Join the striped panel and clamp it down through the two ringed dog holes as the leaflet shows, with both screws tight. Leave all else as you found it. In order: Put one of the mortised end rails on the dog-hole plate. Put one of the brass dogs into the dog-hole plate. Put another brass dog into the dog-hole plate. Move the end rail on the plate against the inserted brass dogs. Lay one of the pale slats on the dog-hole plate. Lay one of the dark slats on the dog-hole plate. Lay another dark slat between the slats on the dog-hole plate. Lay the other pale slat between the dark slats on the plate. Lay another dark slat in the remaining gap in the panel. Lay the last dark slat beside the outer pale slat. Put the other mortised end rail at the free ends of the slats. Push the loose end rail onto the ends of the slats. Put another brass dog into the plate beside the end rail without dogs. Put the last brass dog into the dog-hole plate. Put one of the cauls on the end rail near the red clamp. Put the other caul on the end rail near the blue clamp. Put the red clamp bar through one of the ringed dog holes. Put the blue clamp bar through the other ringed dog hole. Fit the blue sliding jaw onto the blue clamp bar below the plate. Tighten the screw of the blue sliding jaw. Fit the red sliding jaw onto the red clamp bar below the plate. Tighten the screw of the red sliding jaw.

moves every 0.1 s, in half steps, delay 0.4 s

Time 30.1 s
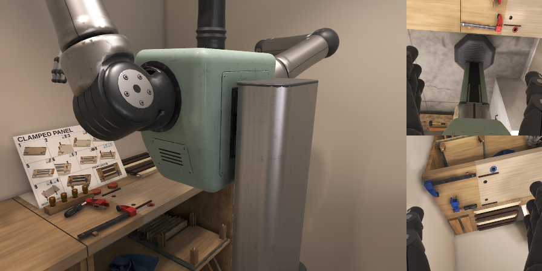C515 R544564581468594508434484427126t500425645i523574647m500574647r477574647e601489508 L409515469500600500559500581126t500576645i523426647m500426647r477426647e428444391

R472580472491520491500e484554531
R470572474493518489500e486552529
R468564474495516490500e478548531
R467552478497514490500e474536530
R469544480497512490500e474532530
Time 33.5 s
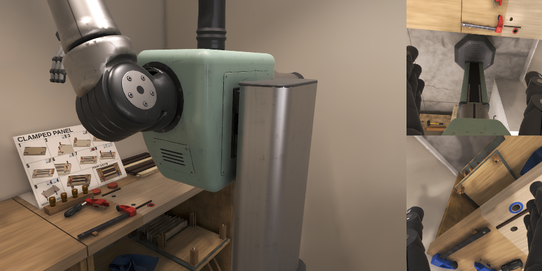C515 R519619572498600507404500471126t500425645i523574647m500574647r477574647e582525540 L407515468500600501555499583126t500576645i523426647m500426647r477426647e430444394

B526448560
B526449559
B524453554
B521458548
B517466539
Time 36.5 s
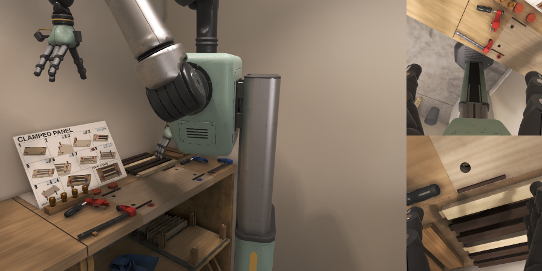C515 R457620618496600505422500437126t500425645i523574647m500574647r477574647e528525611 L392515480500600500520500598126t500576645i523398629m500426647r477398629e442444418

R493502540502492500500t500510500i500490500m500490500r500490500 L484552505502484498500t500490500m500510500
R495502540502492500500t500508500i500490500m500490500r500490500 L488552505502484498500t500492500m500511500
R497502540500494502500t500506499i500489499m500489499r500489499 L488550505502484496500t500493500m500511500
R497502540500494502500t500506499i500489499m500489499r500489499 L486550503502482496500t500494500m500511500
R495502542502494500500t500506500i500489500m500489500r500489500 L484552505502482496500t500494499m500511500
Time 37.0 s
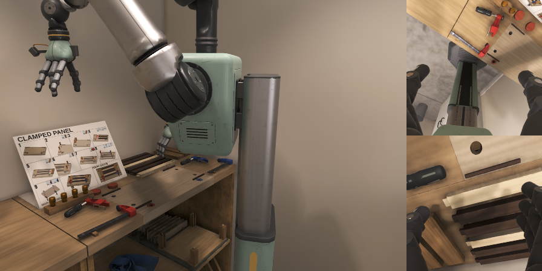C515 R455622629496600505426500432107t500436646i523561647m500561647r477561647e525524612 L387529482503600502506498600107t500564646i523398629m500439647r477398629e432451417

R495502540502494500500t500508499i500489500m500489500r500489500 L484552505502484498500t500493499m500511500
R495502540502494500500t500509499i500494500m500494500r500494500 L484550505502484498500t500492499m500511500
R495500540500492500500t500510500i500495500m500495500r500495500 L486550505502484496500t500491500m500512500
R497500540500492500500t500510500m500498500r500498500 L486550505502484496500t500491500m500512500
R495502540502494500500t500501500i500497500m500497500r500497500 L484552505500484498500t500491500m500512500
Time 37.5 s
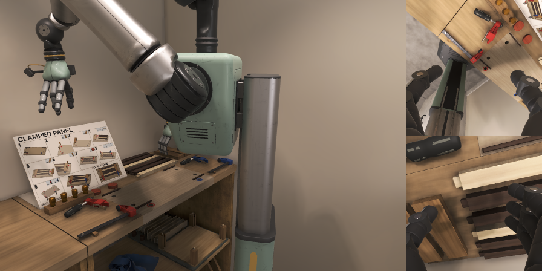C515 R454623641495600505431500428082t500445645i523545647m500545647r477545647e521523612 L383543484506600504489497599081t500554645i523398629m500455647r477398629e422460417

R495502540502494500500t500509500i500493500m500493500r500493500 L484552505500484498500t500491500m500505500
R495502540502494500500t500501500i500499500m500499500r500499500 L484552505502484498500t500491500m500505500
R495502540500494500500t500503500i500501500m500501500r500501500 L484550505502484496500t500490500m500504500
R495500540500494500500t500501500i500503500m500503500r500503500 L484550505502482496500t500489500
R495500540502492500500 L486552505502482498500t500488500
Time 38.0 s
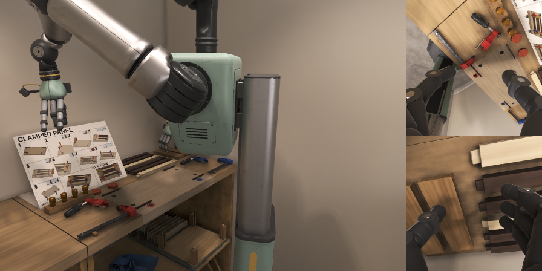C515 R452624651495600504435500424068t500454645i523540646m500540646r477540646e515523613 L378557486508599505475497597056t500544645i523398629m500471647r477398629e415468418

R495502540502492500500 L486550505502484498500t500494499i500501501m500511497r500501501
R495502538502494502500e452500499 L486550505502484496500t500499500i500499500m500501500r500499500
R498500536502494502500e454500497 L484550505502484496500t500498500
R499498522 L484552505502484498500t500497500
L486552503502482498500t500497500
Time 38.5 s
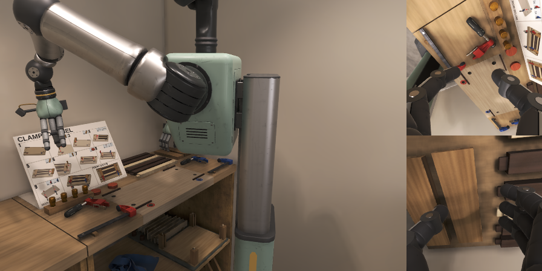C515 R450625664494600504441500419064t500458645i523540646m500539646r477539646e503523613 L373573489511599509458496591034t500529645i523398629m500477646r477398629e407480421

L486550503502482498500
L486550505502484498500m500499500
L485550507502484496500
L483552507502484496500
L484552505502484498500
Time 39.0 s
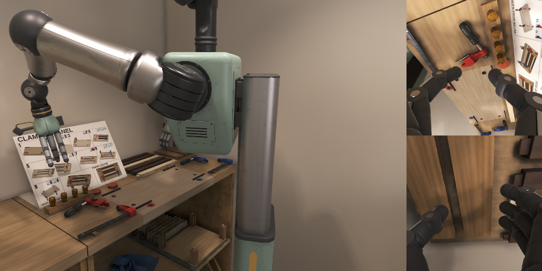C515 R449626669493600504443500418064t500458645i523540646m500539646r477540646e498523613 L368586491512599512445497584033t500527645i523398630m500476647r477398630e403489422

L484550505502484498500
L484550505502484498500
L486550505502482496500
L486550505500482496500
L486550505500484498500
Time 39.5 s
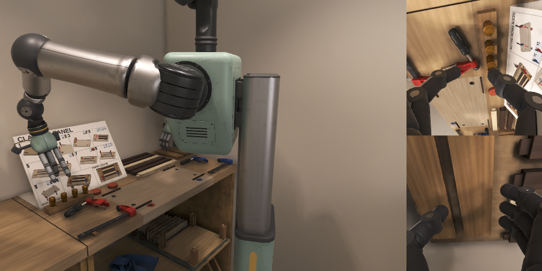C515 R449626669493600504443500418064t500458645i523540646m500539646r477540646e498523613 L363601493514598515433498574033t500526645i523399630m500476647r477399630e400501426

L486548505502484498500
L488544503502486498500
L494526502502492500500
hold
hold
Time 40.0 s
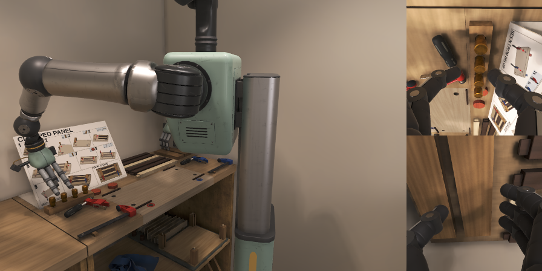C515 R450626669493600504443500418064t500458645i523540646m500540646r477540646e498523613 L358617496514597519421500561033t500526645i523399630m500476647r477399630e399516432

L502496496500500500500
hold
hold
hold
L504498496
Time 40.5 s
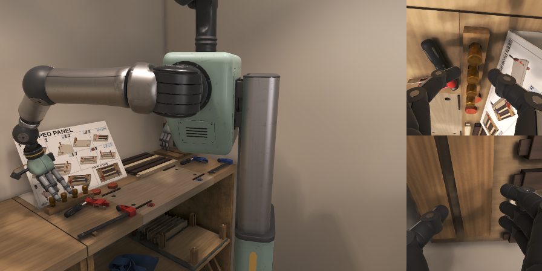C515 R450626669493600504443500418064t500458645i523540646m500540646r477540646e498523613 L357620496514597520419500558033t500526645i523399630m500476647r477399630e400519433

R502506494500500498500 L504508496
R501524490 L502526496
R499536488 L502536496498500500500
R499538488498500500500 L502532498
R499532490 L504522498
R501524492
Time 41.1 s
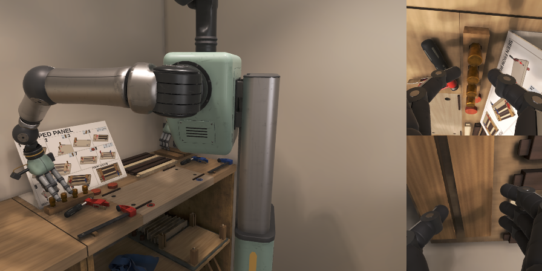C515 R450627669494600504443500418064t500458645i523540646m500540646r477540646e498524613 L357621496514597520419500558033t500526645i523399630m500476647r477399630e400520434

R501512492
R500502494t500501500
hold
hold
hold
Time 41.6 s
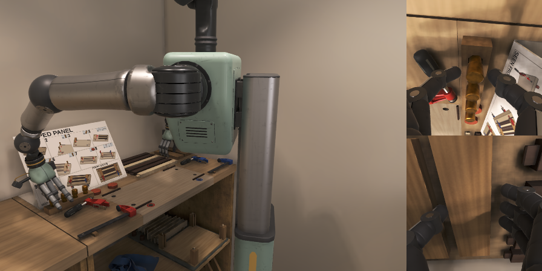C515 R449637667495600503443500418064t500458645i523540646m500540646r477540646e494528612 L357628496514597519419501558033t500526645i523399630m500476647r477399630e401525436

hold
hold
L504496494
L506496494
hold
hold
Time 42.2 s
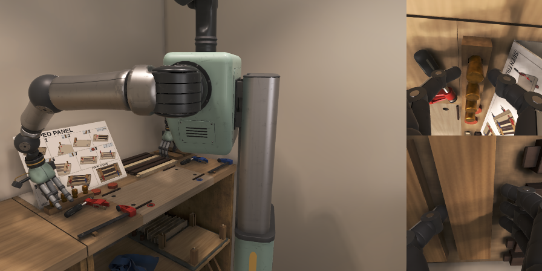C515 R449637667495600503443500418064t500458645i523540646m500540646r477540646e494528612 L357628496514597519419500558033t500526645i523399630m500476647r477399630e401525436

hold
Rt500503500i500497500m500497500r500497500 Lt500497500m500504500
Rt500507500i500495500m500495500r500495500 Lt500493500m500506500
Rt500505500 L502498496t500490500
Rt500499500i500495500m500495500r500495500 Lt500495500m500506500
Rt500498500i500495500m500495500r500495500 Lt500500499m500506500
Ri500495500m500495500r500495500 Lt500495498i500500499m500509497r500500499
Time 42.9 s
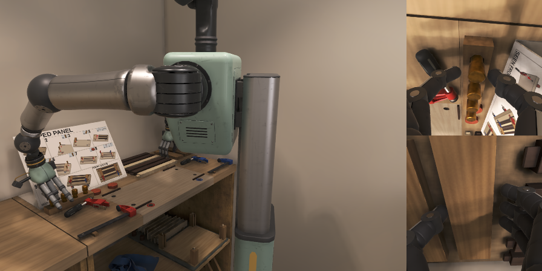C515 R449637667494600503443500418063t500459645i523539646m500539646r477539646e494528612 L357628496514597519419500558032t500526645i523399630m500476647r477399630e400524435

Rt500510498 Lt500486494i500502502m500520490r500502502
Rt500521495i500492498m500493498r500493498 Lt500477490i500505504m500530483r500505504
Rt500530492i500488497m500488497r500488497 Lt500476489i500506505m500531482r500506505
Rt500527493i500487497m500487497 Lt500474488i500507505m500533481r500507505
R502484496t500527493i500484497m500484497r500485497 L504484496i500506505m500534480r500507505
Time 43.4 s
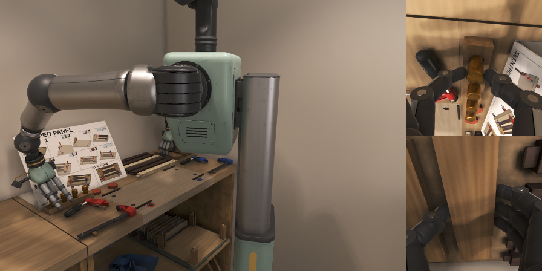C515 R449637667495600503443500418053t500460645i523532647m500532647r477531647e494528612 L357628496514597519419500558018t500520645i523400631m500485647r477400631e400524435

R502458496t500524494i500485497m500485497 L502460496i500505504
R507438484t500523494i500486497m500486497r500486497 L504436496i500506504r500506504
R515434457t500522494i500487497m500487497r500487497 L508422499t500476489i500503502m500533481
R521446427500502500500t500521495 L523430510
R527466404t500520495i500488497m500488497r500488497 L554456534
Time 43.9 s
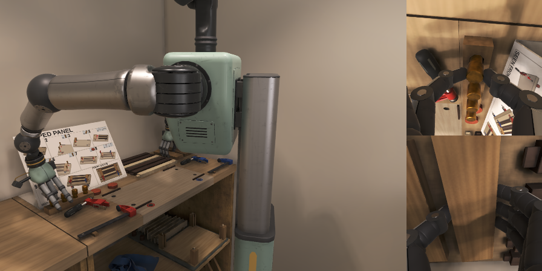C515 R449635667495600503443500418048t500466644i523532646m500531646r477531646e496526612 L357626496514597519419500558015t500518644i523409638m500485646r477409638e400522434

R529482390r500488498 L577480551
R528488388i500488498m500488498e567510492 L586494560
R524490385e557514490 L590502562e508500531
R518490383 L592504562
R508490384 L592500562
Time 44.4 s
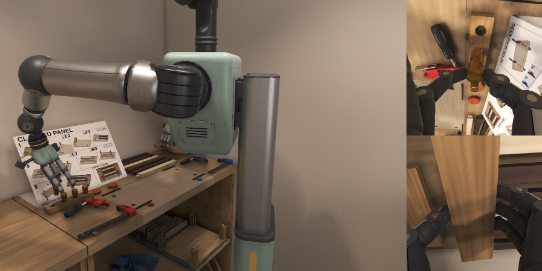C515 R453622650495600504442500418048t500465644i523531646m500531646r477531646e519523613 L365611501514597519419500558015t500518644i523414642m500485646r477414642e399512431

R504494382498502500500t500519496 L592502562
R496496383 L584512558
R490498383t500518496i500489498r500489498 L575530551
R486500387m500489498 L552544536
R484500385498500500500 L527550516
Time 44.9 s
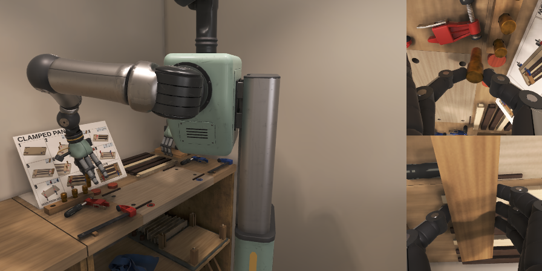C515 R457620619495600504442501418048t500465644i523532647m500531647r477531647e530525611 L390611519514597519419500558015t500518644i523414642m500485646r477414642e402513440

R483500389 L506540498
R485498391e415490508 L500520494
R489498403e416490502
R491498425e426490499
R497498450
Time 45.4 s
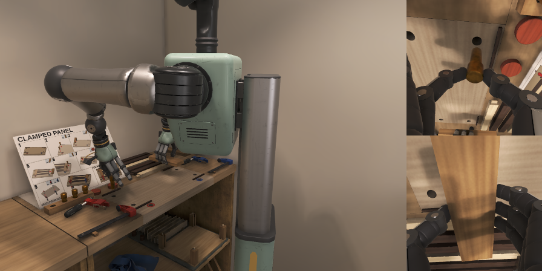C515 R454621591495600504442500419048t500465645i523531647m500531647r477531647e520523613 L404621529514597519419501558015t500518644i523414642m500485646r477414642e405520448

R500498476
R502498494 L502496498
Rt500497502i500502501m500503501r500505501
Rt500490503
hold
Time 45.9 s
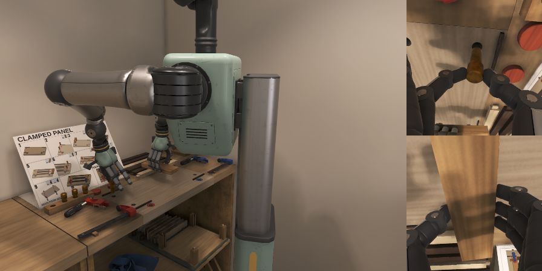C515 R449621568494600504442500419047t500466644i523531647m500531647r477529646e500521613 L403624529514597519419500558015t500518644i523414642m500485646r477414642e405522448

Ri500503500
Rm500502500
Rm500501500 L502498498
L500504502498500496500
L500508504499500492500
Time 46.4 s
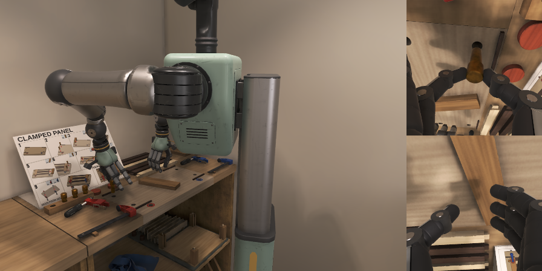C515 R449621568494600504442500419040t500471645i523528647m500528647r477529646e500521613 L403624529514597519419500558015t500518644i523414642m500485646r477414642e405522448

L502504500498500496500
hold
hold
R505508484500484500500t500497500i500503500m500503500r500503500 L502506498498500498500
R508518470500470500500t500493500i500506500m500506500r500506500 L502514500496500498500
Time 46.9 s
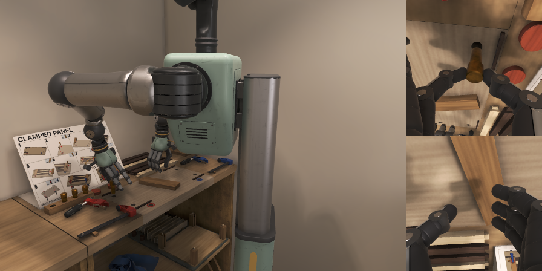C515 R449621568494600504442500419043t500469645i523530646m500530647r477530647e500521613 L403625530517597518419504558015t500518644i523414642m500485646r477414642e406523450

R508520468502466502500t500490500i500509500m500509500r500509500 L504518500
R508518472502468502500i500508500m500508500r500508500 L502516498
R505510480500480500500 Lt500477489m500532482r500501500
L502500496
hold
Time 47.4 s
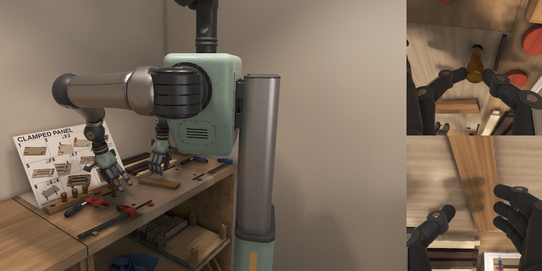C515 R450625564493600503457500410053t500464645i523535647m500535647r477535647e496522613 L403628530518597516419506558015t500518644i523414642m500485646r477414642e407525453

Lr500503502
R502500498 L502500498r500504502
R500516498 L502514498
R500532496 L502530498
R500538496500502500500 L502534498r500502501
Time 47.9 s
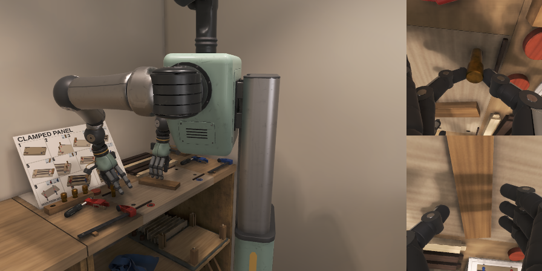C515 R451626562493600503465500406063t500459645i523540646m500540647r477540646e495523612 L403629530518597516419506558015t500518644i523414642m500485646r477415642e408526453

R500534498 L502530498
R502526498 L502516498
R502520498
L502498496
R502500498
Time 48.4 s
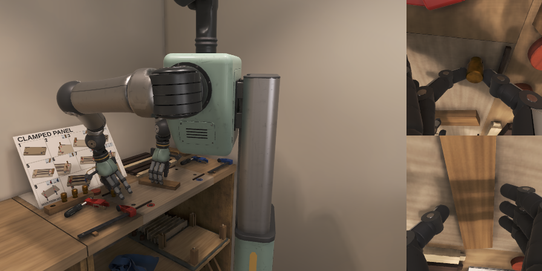C515 R450633561494600502464500407063t500459645i523540646m500540647r477540646e492525612 L403636530518597516419506558015t500518644i523414642m500485646r477420644e409530454

hold
hold
Rt500504500i500497500m500496500r500497500 L502498498t500488496i500499499m500518493
Rt500505500i500495500m500495500r500495500 L502500498t500501500i500499500m500501500
Rt500505500m500495500 Lm500500499
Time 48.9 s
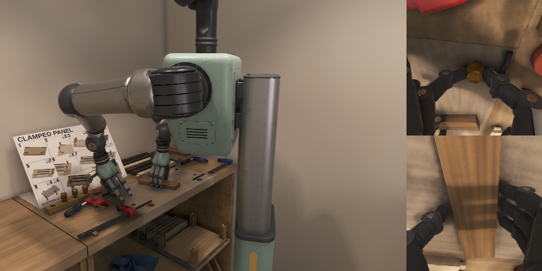C515 R450637562493600502464500407063t500459645i523540646m500540647r477540646e491527612 L403638530518597516419506558015t500518644i523414642m500485646r477421645e409532455

Rt500505500i500495500m500495500r500495500 L502498496t500501500i500499499m500500499
Rt500505500i500495500m500495500r500495500
R502494498t500501500i500495500m500495500r500495500 Lt500501500m500499500r500498499
R502476498t500505499i500498499m500498499r500498499 Lt500505500m500495500r500497499
R498454496500502502500t500517497i500494499m500493499r500494499 L502492496t500508500i500491494m500492500r500487493
R488444495500516500500t500527492i500489498m500489497r500489498 L502470496t500506500i500487491r500484490
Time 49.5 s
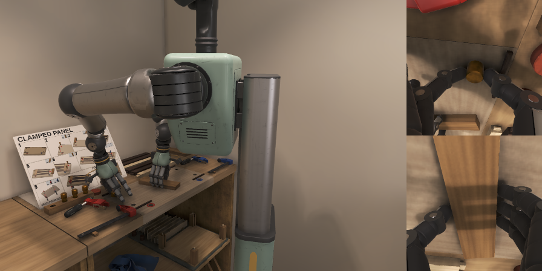C515 R451637562493600502464500407053t500464645i523535647m500534647r477535647e491527612 L403638530518597516419506558020t500520644i523414642m500483646r477421645e409532455

R478446493498532500500t500528492i500487498m500486497r500489498 L498446494t500502500m500497500r500486490
R475462490498536500500i500484497m500482496r500489498 L481432485i500492493r500493495
R478480493500530500500t500522494i500484497m500483497r500490498 L462432471498500502500i500494495r500496496
R488490495500516500500t500520495i500485497m500484497r500491498 L437452458498500504500r500496497
R496494498t500518495i500486497m500485497r500492498 L419480446498500506500r500494494
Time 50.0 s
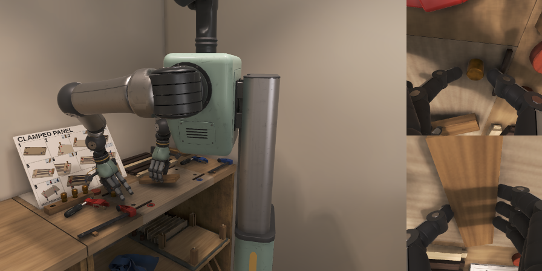C515 R450629561493600502460499408049t500467645i523534646m500534647r477529646e493524612 L404635530518597516419506558032t500526645i523407637m500476646r477410639e409530454

Rt500517496i500487498m500486498 L410492440495500508500m500500501
Ri500488498m500487498r500493499 L412494440495502508500
Rt500516496 L414494442497500508500r500496496
Ri500489498m500488498r500494499 L420494444497500508500r500496496
Rt500515497 L437496456498500506500
